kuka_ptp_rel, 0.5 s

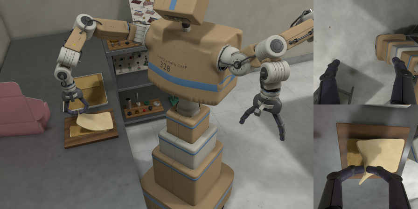R joints 118 23 -131 73 -68 35 -7, 472 -296 100, -5 4 -100, -81 58 6, 0, tips 0 -9 130, 0 8 131. L joints 19 132 -4 132 -71 40 -140, 213 459 215, 0 0 -100, 0 -100 0, 126, tips 0 75 146, 0 -74 147. Torso joints 450. Base. Camera 995 670 904, -59 -54 -60, -63 77 -6

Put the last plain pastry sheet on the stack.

R: PTP_REL {A1 -11.53, A2 -5.83, A3 -4.03, A4 -22.30, A5 1.89, A6 4.54, A7 -11.87}
L: PTP_REL {A1 0.21, A2 0.03, A3 -0.07, A4 0.08, A5 -0.05, A6 0.07, A7 -0.03}
